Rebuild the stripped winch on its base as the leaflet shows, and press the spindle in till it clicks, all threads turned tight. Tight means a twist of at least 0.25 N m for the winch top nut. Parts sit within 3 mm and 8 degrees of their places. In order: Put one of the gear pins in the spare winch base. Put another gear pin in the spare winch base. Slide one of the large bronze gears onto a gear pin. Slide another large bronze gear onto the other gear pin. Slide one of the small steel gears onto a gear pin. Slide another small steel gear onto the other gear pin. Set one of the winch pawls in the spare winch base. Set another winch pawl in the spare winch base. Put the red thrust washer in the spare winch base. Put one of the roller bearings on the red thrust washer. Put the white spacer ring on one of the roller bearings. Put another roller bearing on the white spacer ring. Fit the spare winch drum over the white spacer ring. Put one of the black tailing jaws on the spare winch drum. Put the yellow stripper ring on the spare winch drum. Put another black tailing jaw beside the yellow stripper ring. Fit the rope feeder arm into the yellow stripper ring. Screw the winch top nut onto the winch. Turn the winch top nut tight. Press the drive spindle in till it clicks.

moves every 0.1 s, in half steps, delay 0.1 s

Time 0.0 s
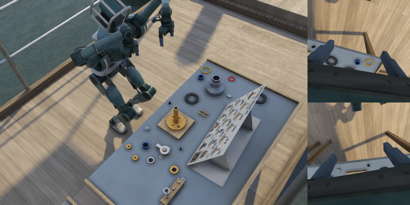C551 R447799577499600501558500582110e381760546 L506798622499600499558501582110e501758695

hold
R500496500 L500496500
R500484500e500484500 L500484500e500484500
R500470500e500468500 L500470500e500468500
R500458500e500458500 L500456500e500458500
R500448500e501456503 L500448500e499456497
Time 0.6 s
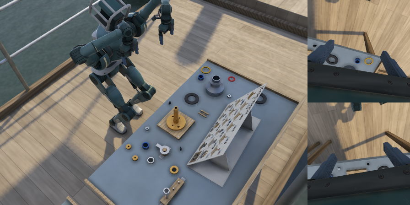C551 R447794577499600501558500582110e381757546 L506793622500600499558501582110e501754695

R500448500e501456503 L500450500e499456497
R500458500e500460500 L500458500e500458500
R500460500e500460500 L500460500e500460500
R500462500e500460500 L500462500e500460500
R500462500e500460500 L500462500e500460500
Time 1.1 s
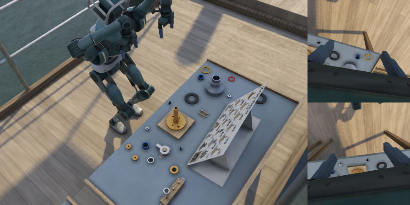C551 R447781577500600501558500582110e382745547 L506780622499600499558501582110e501742695

R500462500e501460498 L500462500e502460501
R500462500e499460497 L500462500e502458501
R500470500e499460497 L500470500e503460503
R500482500e499474497 L500482500e501474503
hold
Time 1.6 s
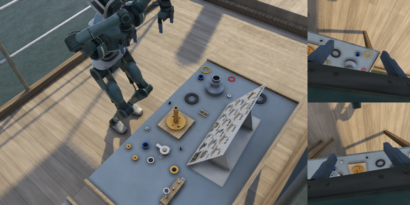C551 R447771577499600500558500582110e381734546 L506771622500600499558501582110e501731695

hold
hold
hold
hold
R500500500 L500500500 B505498498
B514495495
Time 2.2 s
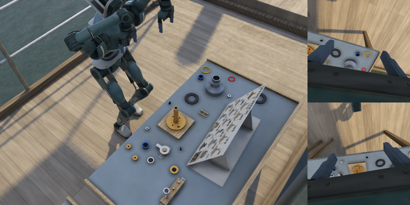C551 R447771577499600501558500582110e381733546 L506771622499600499558501582110e501730695

B523491492
B532487490
B541484487
B548482484
B553479482
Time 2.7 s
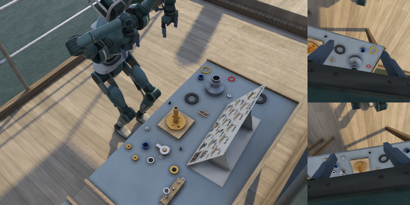C551 R452771564500600500560500580110e386733534 L513771606500600499560501580110e510730679

B557477480
B560476479
B562475479
B562475479
B561476480
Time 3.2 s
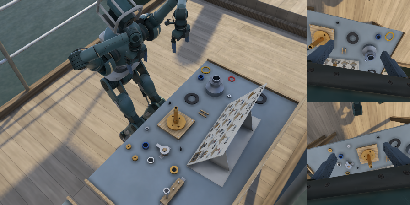C551 R464771531500600501566500575110e395733507 L527771569499600499566501575110e530730642

B558477480
B553479482
B548481484
B541484486
B533487488
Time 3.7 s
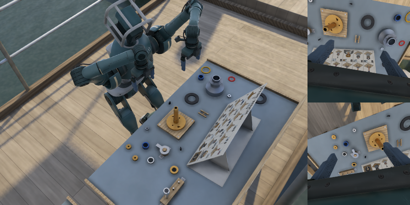C551 R472771499500600501571500570110e402733480 L538771532499600500571501570110e546730605

B525491492
B515494495
B506498498
hold
hold
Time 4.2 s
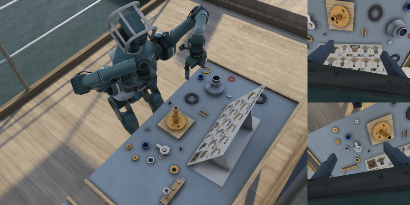C551 R475771486500600501573500568110e404733470 L542771518499600500573501568110e552730590

hold
hold
hold
hold
R506510485501512503460 L514512508503494503460
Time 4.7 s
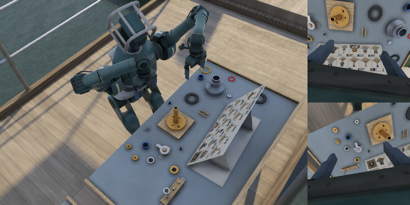C551 R475771487500600501573500568110e404733470 L542771518499600499573501568110e552730591

R511522470503526503460 L529524514508486506460
R516530461505532504460 L544540519511480509460
R515534459505536504460 L553548525512474514460
R515536461505536504460e508508491 L555554528511472515460e531530515
R516534461506536502460e508506492 L556554526511472515500e527528514
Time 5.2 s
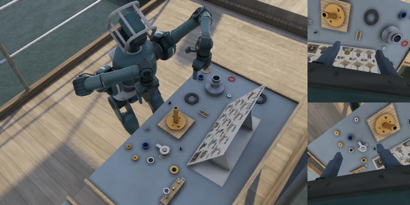C551 R478777479497600504587501550077e407735467 L550779522492599506563500578079e557735593

R515534461506536502462e508510491 L554554525511474515500
R515536459506536501500e509512489 L553556525510474517500
R515536459506536501500 L553556525508472517500
R515534461506536501500 L554554525508472517500
R515534461506536501500e508526477 L552556526507472518500
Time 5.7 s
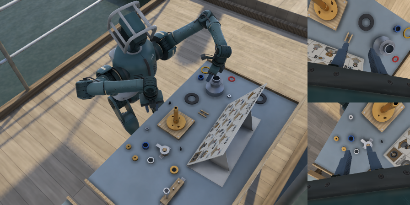C551 R482787468498599511599501517032e409737465 L565794529474596511540500592048e565744596

R515536461506536501500e506530475 L551558524506472518500
R515536461506536501500 L549560523504474517500e530554517
R515536461507536499500e504528480 L544560523504474517500
R514536462505536498500e501536477 L531552520503478514500
R515536461505536498500 L515540511502486512500
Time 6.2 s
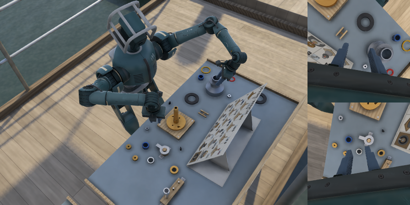C551 R486796457502598518598501482030e411744459 L579811537455589507515500599048e573757600

R515534461506536496500 L506522507500492504500e509522508
R514536462506536496500e500526485
R514536462505536498500e499534482 L500500500500500500500
R513536460506536496500
R515536461504536495500
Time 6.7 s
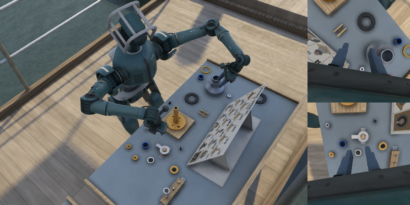C551 R490806447511597522587501450030e412753454 L581816538450587504508500600048e575762602

R515536461504536495500
R516536461504536495500
R515536461504538495500e498528488
R514536462504536495500e497530488
R515536461503536493500e499522491
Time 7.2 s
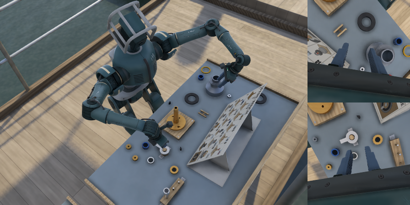C551 R494816436523595520564501423030e412759451 L581816538450586504508500600048e575762602

R515536461503536493500
R515536461502536494500
R516536463501536494500
R516536463501536494500
R514536462501536492500e499528491
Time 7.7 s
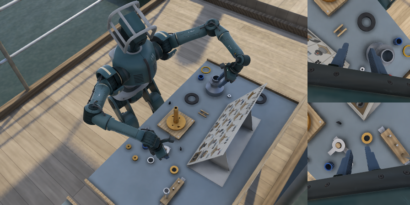C551 R499826425534593513534501406030e413764449 L581816538450586504508500600048e575762602

R514536462501536492500
R515536461501536494500
R516536461499536493500
R517536464499536493500
R516538463499536493500e509524495
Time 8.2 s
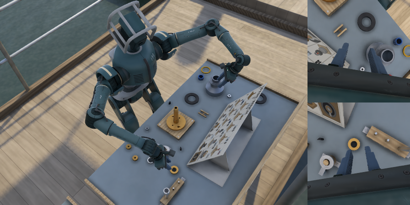C551 R503836415542591501500501400030e415770447 L581816538450587504508500600048e575762602

R516536463497536492500
R515538465497536492500
R515536469499534493500e520514498
R515532474498530495500e519522497
R509518484497518497500
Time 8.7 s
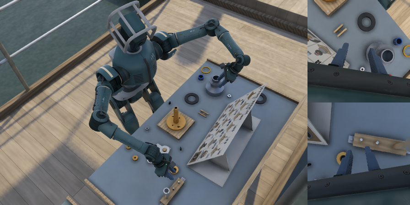C551 R507846405546588485467501406030e419775446 L581816538450586504508500600048e575762602

hold
hold
R500500500
R503504499 L500500500
R512522498
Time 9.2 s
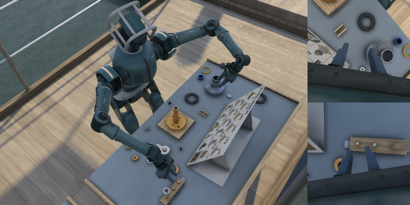C551 R508849403545587480459500409030e420777446 L581816538450586504508500600048e575762602

R522538494
R523544492502500501500
R520536493
R510520496
hold
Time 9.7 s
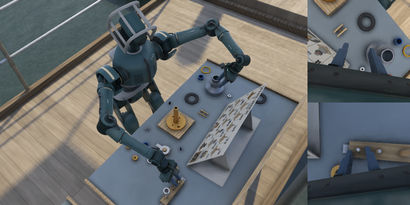C551 R513857401545587481459501409030e427783446 L581816538450586504508500600048e575762602

R500504500500500500470
hold
hold
hold
hold
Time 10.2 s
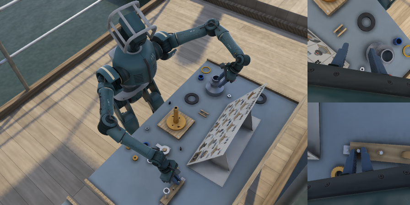C551 R513857401545587481459501409008e427783446 L581816538450586504508500600048e575762602

hold
hold
hold
R502486501
R502470501
R501460509500496500500
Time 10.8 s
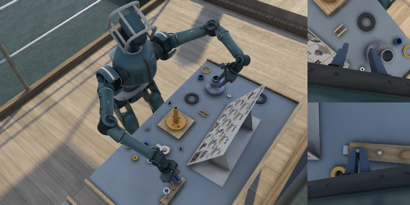C551 R513856401545587481459501409006e427782446 L581816538450586504508500600048e575762602

R499462523498492499500
R498470556500484500500
R494478585500476500500
R492484601500474500500e462470503
R493488608503472499500e468474504
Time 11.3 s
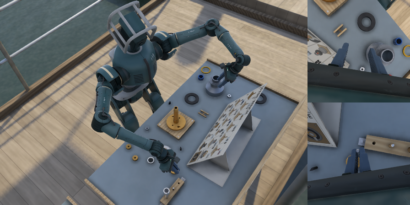C551 R512848415547587486473500404006e421776446 L581816538450586504508500600048e575762602

R494492611502472501500e472482503
R492494610500472500500e474502500
R493494608500470500500
R492496610502470501500
R494496611502472501500
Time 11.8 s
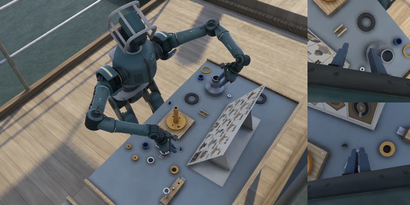C551 R510845445549587500499500400006e413773447 L581816538450586504508500600048e575762602

R494498611503472499500
R494500611501470498500
R494500611500472500500e521486502
R494502611502472501500e533486503
R496506607502472501500
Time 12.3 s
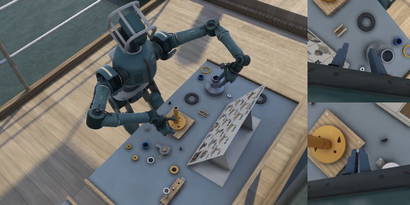C551 R509845476548587513526500403006e415770447 L581816538450586504508500600048e575762602

R498512586500476500500
R498514560500484500500
R500510530502492501500
hold
R500500500
